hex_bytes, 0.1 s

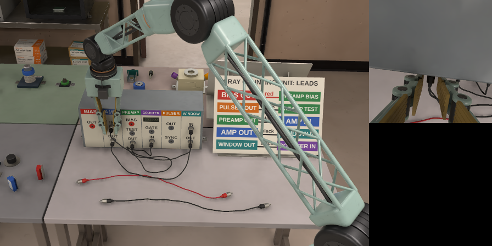R -257 962 1304, 0 100 5, 100 0 -1, 27. Camera 1087, 1 58 81, 100 -2 0

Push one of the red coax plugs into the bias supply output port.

7E483E7AD800800800D7F
